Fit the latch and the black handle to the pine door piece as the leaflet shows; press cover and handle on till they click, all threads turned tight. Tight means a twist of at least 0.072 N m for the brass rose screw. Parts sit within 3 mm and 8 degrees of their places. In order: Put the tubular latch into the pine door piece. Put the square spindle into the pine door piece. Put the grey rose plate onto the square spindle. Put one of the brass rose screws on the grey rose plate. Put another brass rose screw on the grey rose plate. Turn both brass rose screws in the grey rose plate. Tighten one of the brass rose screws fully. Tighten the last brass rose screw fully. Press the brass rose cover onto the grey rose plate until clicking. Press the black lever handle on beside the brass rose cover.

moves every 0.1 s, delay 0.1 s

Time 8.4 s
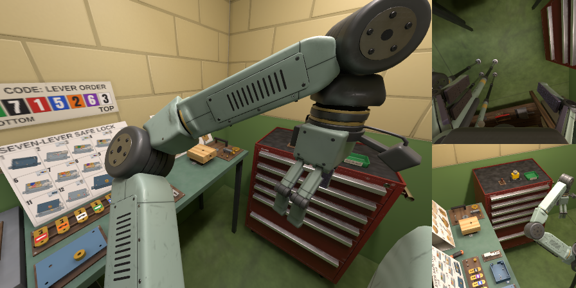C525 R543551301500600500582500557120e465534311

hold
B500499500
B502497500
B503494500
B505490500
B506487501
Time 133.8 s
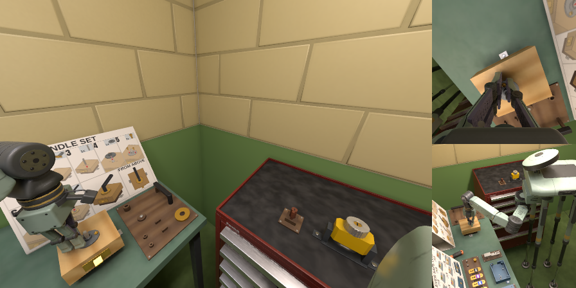C525 R408595308500600500479500598008e408556221

hold
R500500500500501500500
hold
hold
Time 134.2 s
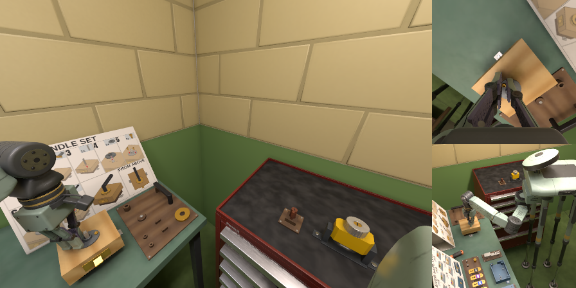C525 R408595308500600500491500600007e408556221

R500500500500500500510
R500500500500500500506
hold
hold
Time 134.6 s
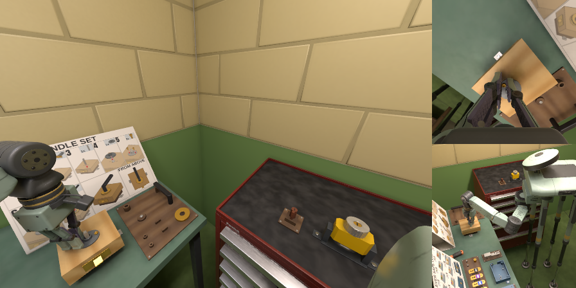C525 R408595308500600500491500600013e408556221

R500501500500493500500
R500501499500481500500
R500501498500473500500
R501501498500470500500
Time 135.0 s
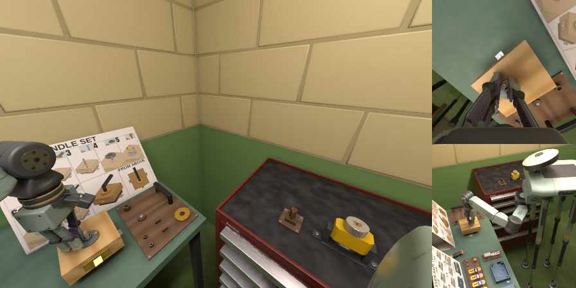C525 R408595308500600500473500596014e409554220

R501501499500477500500
R501501500500489500500
R500501501500497500486
hold
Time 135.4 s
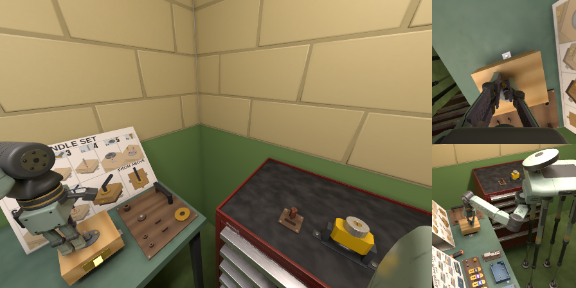C525 R409595308500600500448500586014e410552219

hold
hold
hold
hold
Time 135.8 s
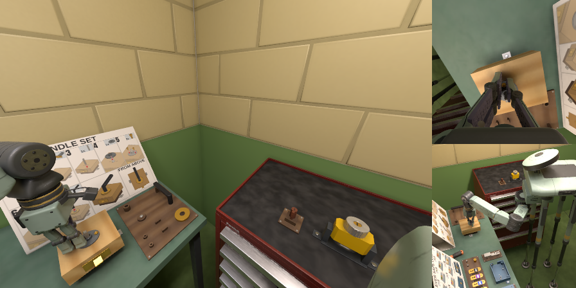C525 R409595308500600500448500586008e410552219

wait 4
R500501500
hold
hold
R499501501500525500500
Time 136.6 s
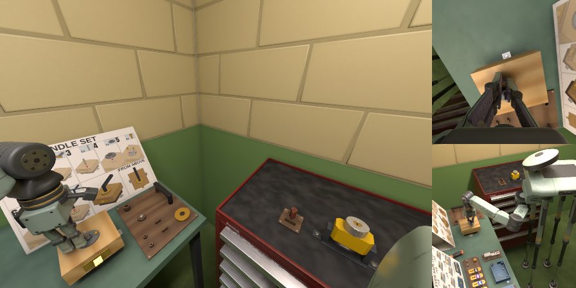C525 R409595308500600500448500586007e410552219

R499501502500546500500e493515505
R499501502500535500500
R500500499500485500500
hold
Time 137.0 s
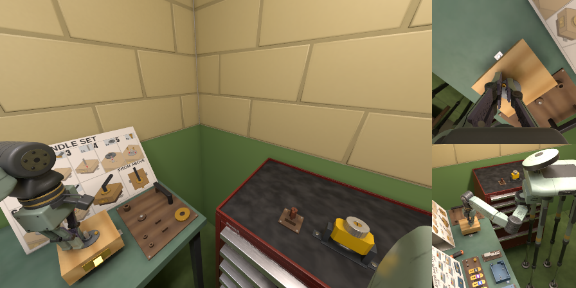C525 R408595308500600500474500597008e409554220

hold
hold
hold
R500500501500514500500
R500500501500526500500
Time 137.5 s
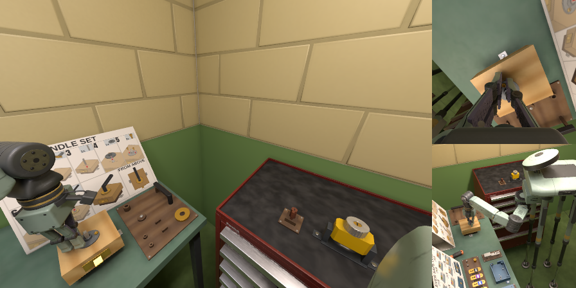C525 R408595308500600500466500594007e409554219

R500500501500520500500
hold
hold
hold
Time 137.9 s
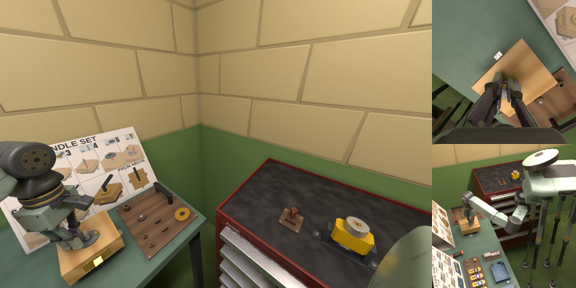C525 R408595308500600500491500600008e408556221

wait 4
R501500500500500500510
R501500500500500500508
hold
R500500500
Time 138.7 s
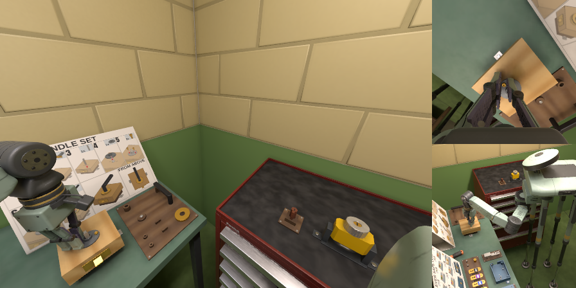C525 R409595308500600500491500600016e408556221

hold
hold
R499490500
R500480500
R502477501500501500500
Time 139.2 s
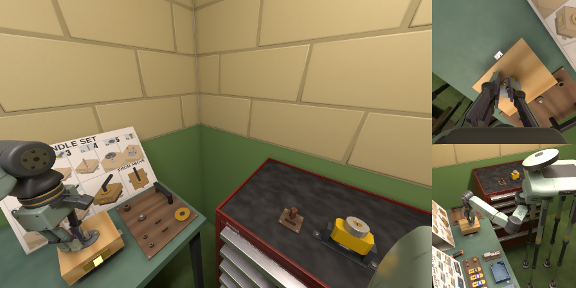C525 R408592308500600500491500600016e409554221

R506480504500502500540
R513487509500505500540
R523495514500509500540
R535499520500513500540
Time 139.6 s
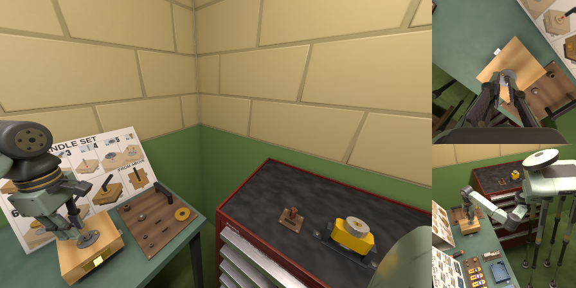C525 R413585311500600500496500600016e409551226

R543499525500517500540
R547499528500518500540
R546500527500517500540
R547501527500518500536
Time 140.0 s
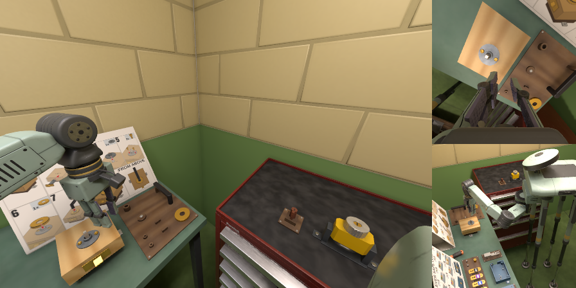C525 R429585320500600500517500598030e408550236

R547502528500518500500
R546503528500518499500
R545504527500517499500
R544507526501517500500
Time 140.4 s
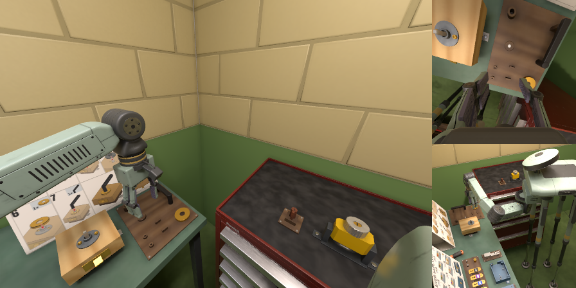C525 R452586334500600499546501589066e411548260

R538510523501516500500e511500535
R530519518500512499500
R522527513500506499500
R512525507
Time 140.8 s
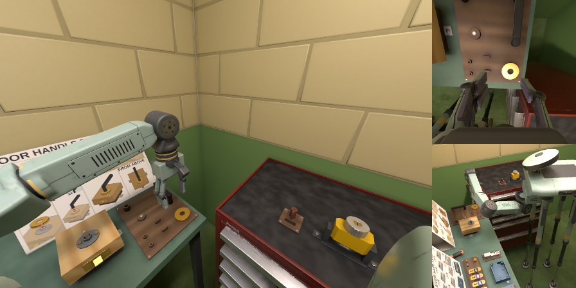C525 R466590343500600499563501578066e414548271

R505518503501501500500
R501510500
R500504500
hold
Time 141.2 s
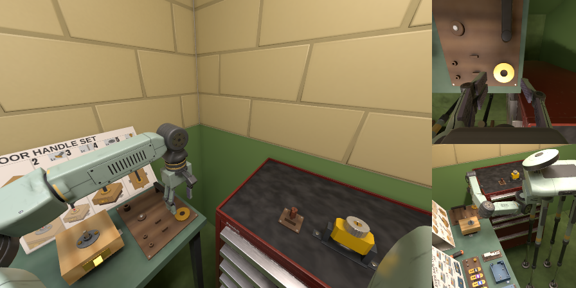C525 R469599345500600500565500576066e414552275

hold
hold
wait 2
R500507500
R500516500
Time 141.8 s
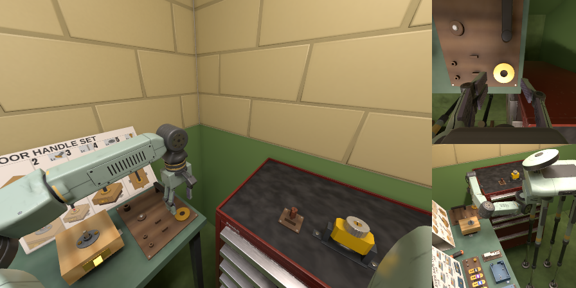C525 R469599345500600500565500576066e414552275

R500522500
R499523501
R499519500500500499500
R500515500
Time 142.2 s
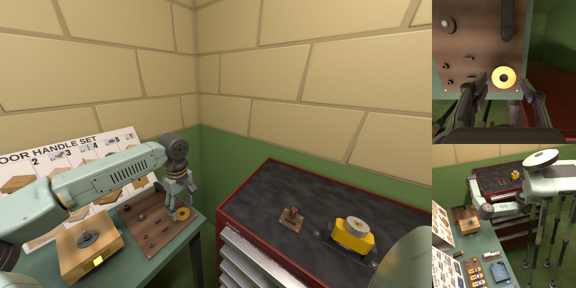C525 R469607345500600500564500576066e413556275

R500508500
hold
hold
R500500500500500500479
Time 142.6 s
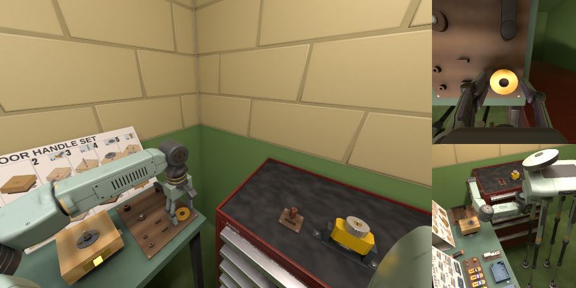C525 R469612345501600500564500576066e412558275

hold
hold
hold
hold
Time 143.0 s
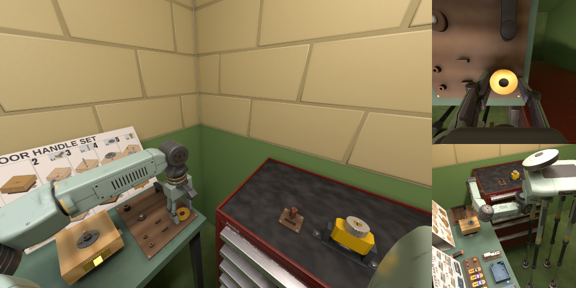C525 R469612345501600500564500576055e412558275

hold
hold
hold
R500489500
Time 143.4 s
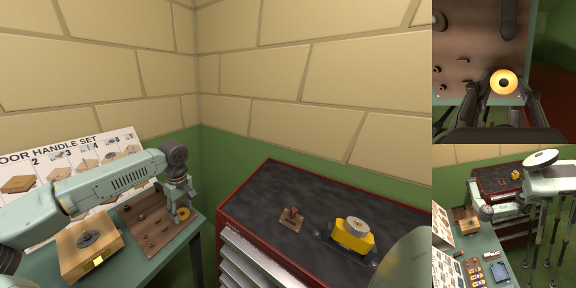C525 R469612345501600500564500576054e412558275

R500477500
R498466498
R494459496
R485457491
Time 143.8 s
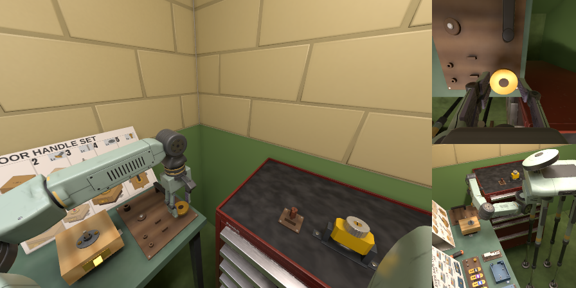C525 R468601344501600500565500576054e413554274

R475460486
R465470480
R459479476
R454489474e489504461
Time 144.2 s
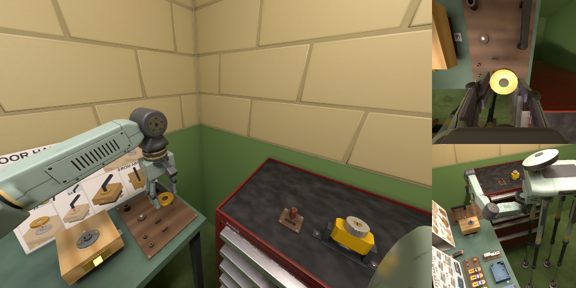C525 R454584336501600500565499576054e410550261

R452497473
R452500472e493503456
R452500472e498497455
R451500472e499501459
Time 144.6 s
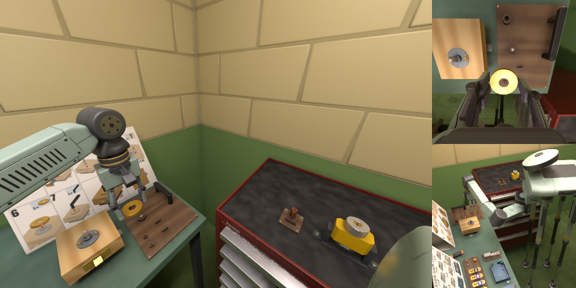C525 R433583324501600500564499576054e407552242

R454500474e502499464
R460501477e506492467
R470502482
R481509489
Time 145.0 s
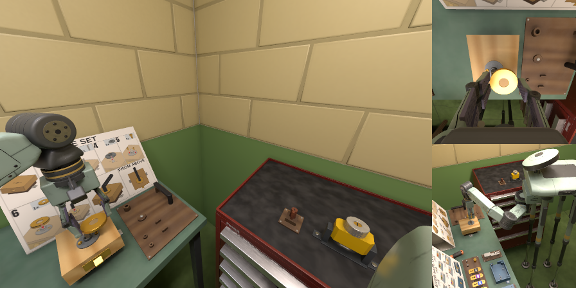C525 R416584313501600500564499576054e409551228

R488517494
R495519498
R499517500
R501510500
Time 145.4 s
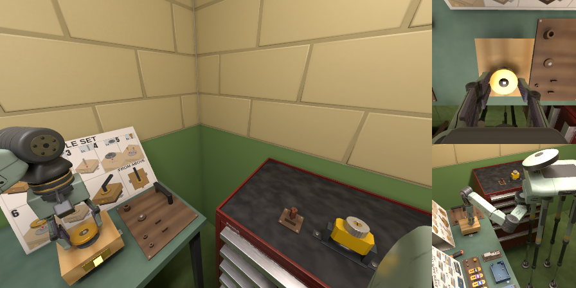C525 R413591312501600500564500576054e407556225

R501503500
hold
hold
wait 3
R500503500
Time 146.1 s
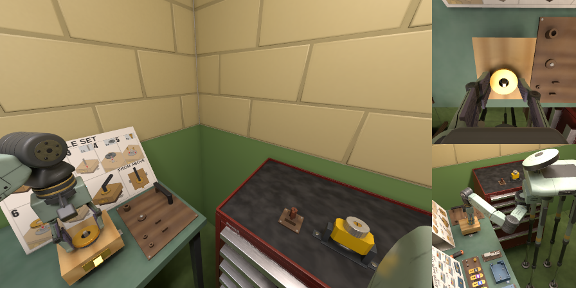C525 R413592312501600500564500576054e407556225

R500505501500500501500
R500506501
R500504500
R500503500
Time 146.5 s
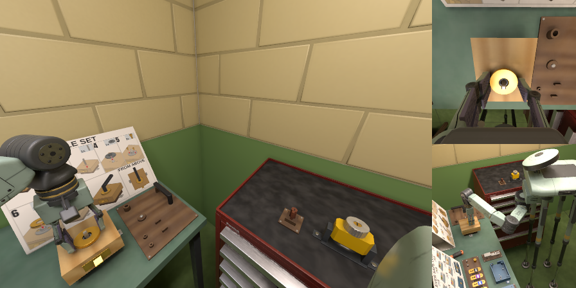C525 R413594312500600500564500576054e407557225

R500503500
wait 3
R499503501
R499502501
R498502500
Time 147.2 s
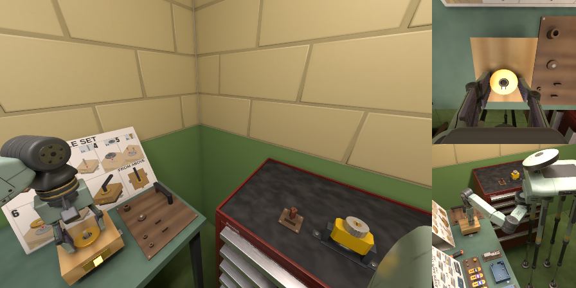C525 R413594312500600500564501576054e407557226

R498502499
R499502498
R500502497
R501501499
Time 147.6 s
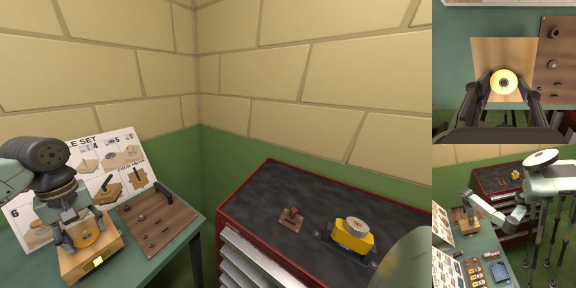C525 R413594312500600500565500576054e407557224

R502501500
R502501501
R501501503
R499502503
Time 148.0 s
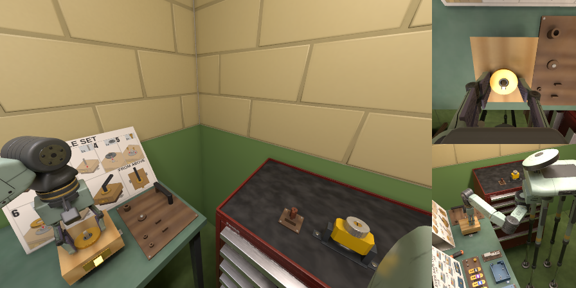C525 R413594312499600500564500577054e407557225

R497502502
R497502501
R497502499
R498502499
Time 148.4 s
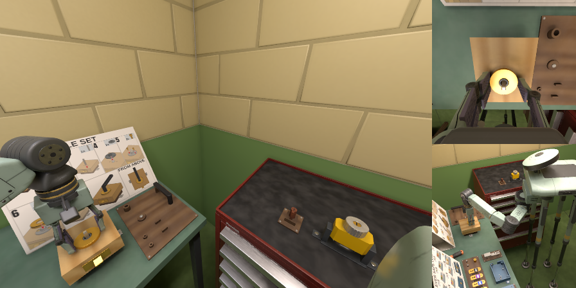C525 R413595312500600500565500576054e407557225

R500502500
hold
hold
hold
R500500500
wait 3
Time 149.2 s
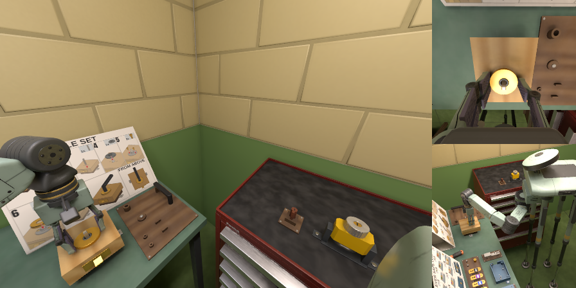C525 R413594312500600500564500576054e407557225

R500501500500500500510
R500501500500500500508
hold
hold
hold
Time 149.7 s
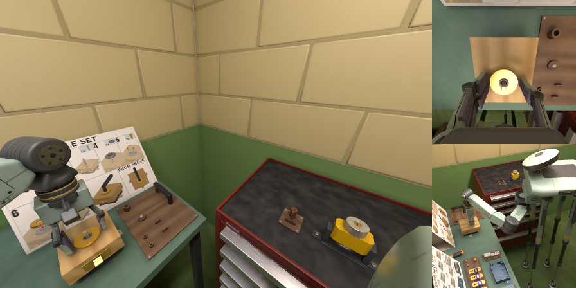C525 R413595312500600500564500576062e407557225

R500499500
R500498500
R499496500
R499495500
R500495500
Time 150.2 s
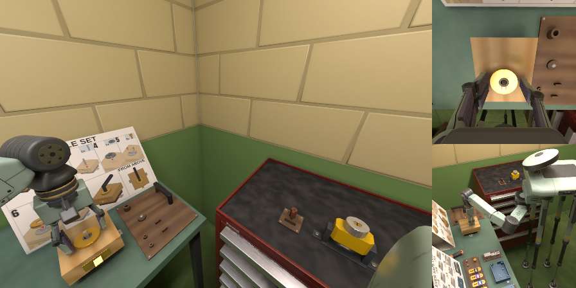C525 R413593312500600500564500576062e407557225

R500496500
hold
R500499500
R500500500500500500474
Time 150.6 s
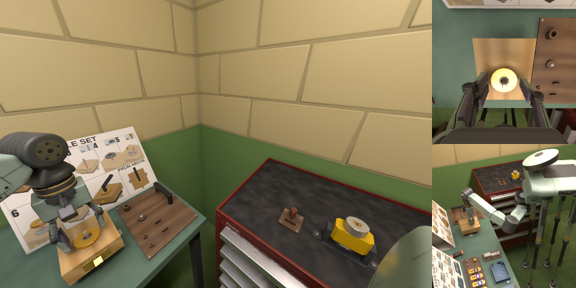C525 R413592312500600500564500576062e407556225

hold
R500500500
hold
hold
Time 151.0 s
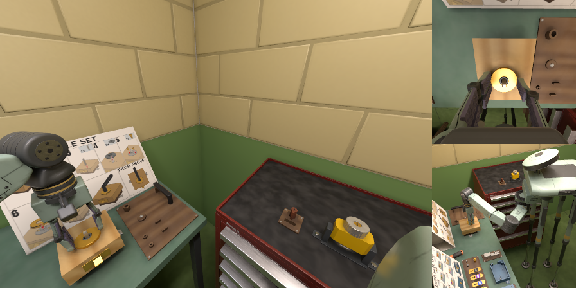C525 R413592312500600500564500576046e407556225

hold
hold
hold
R500502500
R500505500
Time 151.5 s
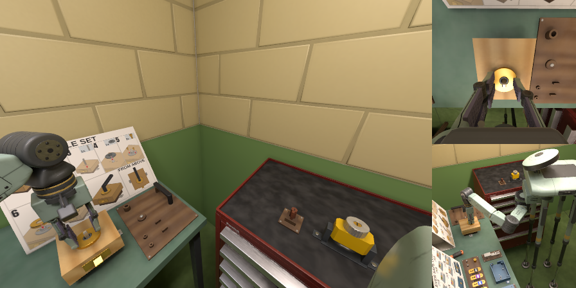C525 R413592312500600500564500576036e407556225

R500507500
R500507500
R500509500
R500511500
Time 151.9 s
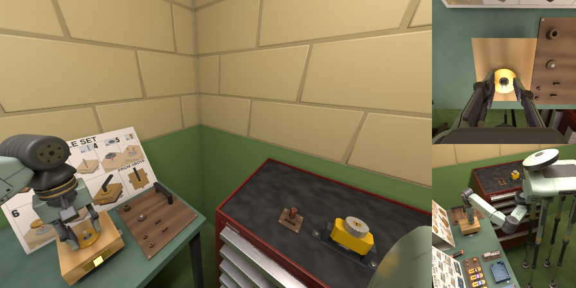C525 R413593312499600500564500576037e407557225

R500513500
R499513500
R499513500499500499497
R499513500499500499509
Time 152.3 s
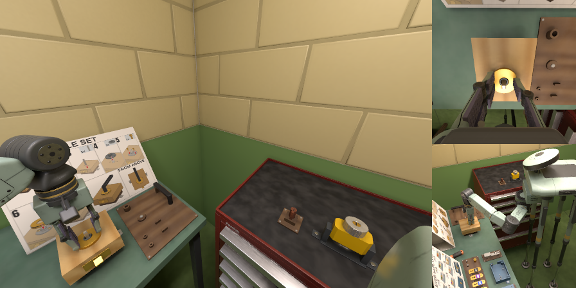C525 R412594312500600500564500576037e406557226

hold
hold
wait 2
R500502500500500500510
R500491500500500500503
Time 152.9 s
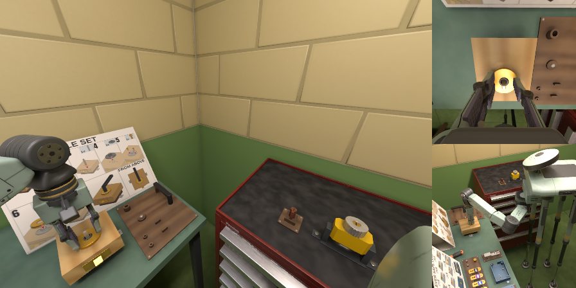C525 R412594312500600500564500576037e406557226

R502481502
R505475505
R512483513
R519494522
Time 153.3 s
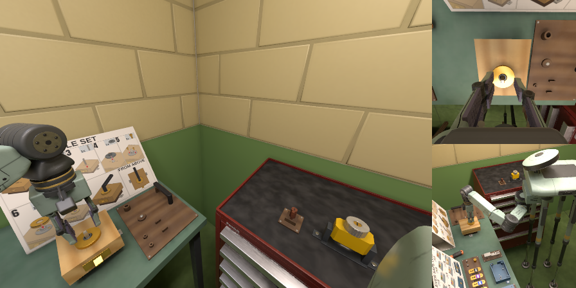C525 R414587313500600500564500576040e408554227

R528498532
R534499539
R535501541e506488543
R536501543e508488545
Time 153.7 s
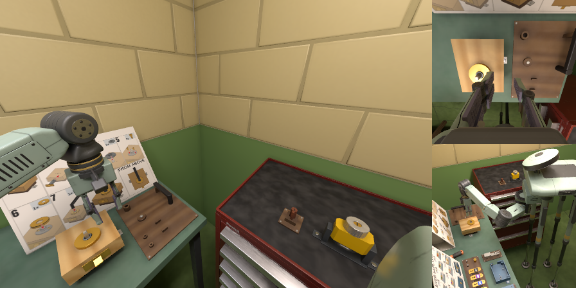C525 R425585326500600500564500577040e408549241

R536502542e510491545
R536503541
R534505539
R532508537
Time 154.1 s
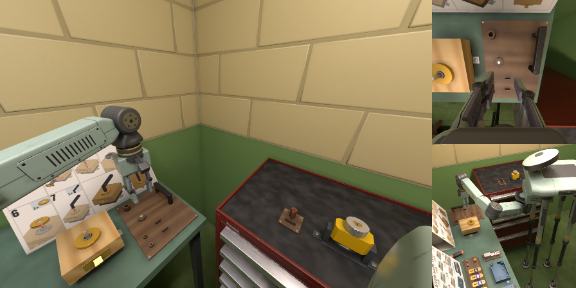C525 R442586346500600499564501576040e414545266

R526518531
R519526523
R511525514
R506519506
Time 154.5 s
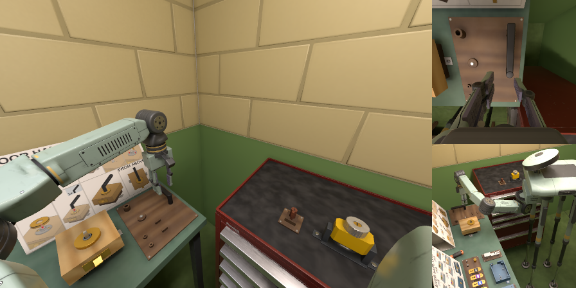C525 R452593358499600499564501577040e417547276

R502510501
hold
hold
hold
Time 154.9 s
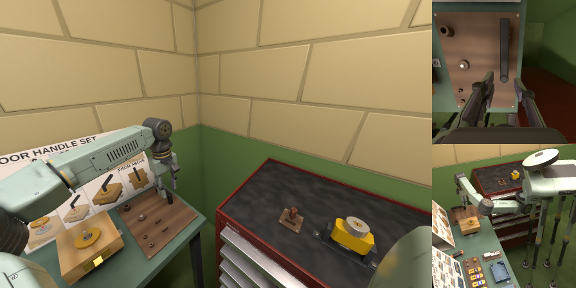C525 R453598359500600500564500576040e417549278

hold
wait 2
R500508501
R500515501
R501519500
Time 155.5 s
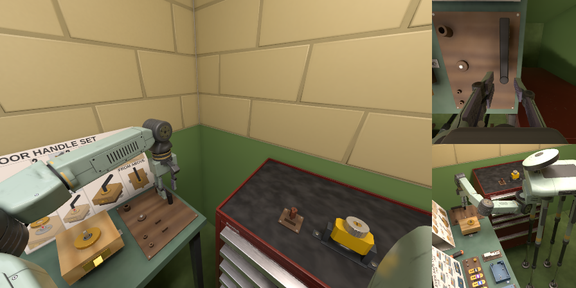C525 R453601360500600500564500576040e416551278

R501521500
R500518500500500499500
R500513500
R500507500
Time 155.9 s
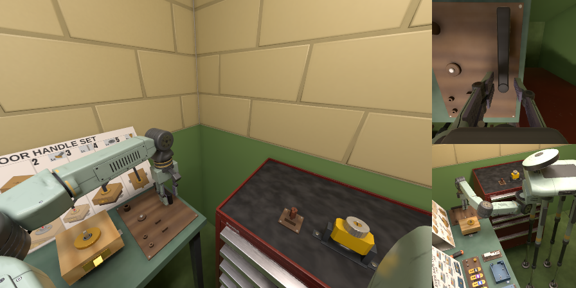C525 R454608360501600500564500576040e415554278

R500502500
hold
R500500500500500500460
hold
hold
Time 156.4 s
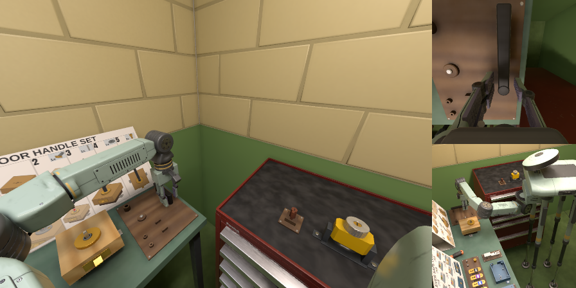C525 R454609360501600500564500576039e415555278

hold
hold
hold
hold
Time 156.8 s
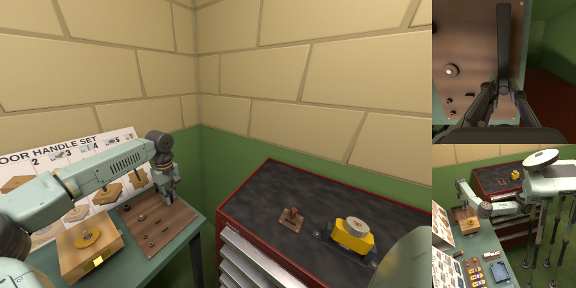C525 R454609360501600500564500576018e415555278

hold
hold
hold
R500491500
